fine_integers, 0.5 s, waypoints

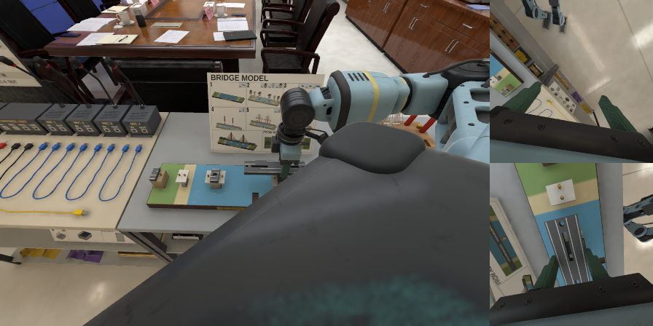R 338 -362 927, -2 0 -100, -77 64 1, 50. L 358 303 1181, 0 0 -100, 0 100 0, 110. Base. Head -38 51. Camera 126 -47 1391, 50 -39 -78, -61 -79 0
33765,-36230,92675,13256,-28291,-69,4950,35810,30327,118142,-36,31411,53,11000,0,0,0,-6614,8912

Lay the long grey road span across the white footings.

37801,-29721,90792,13278,-28328,-90,3953,35798,30348,118129,-37,31412,37,11000,0,2,0,-6609,8911
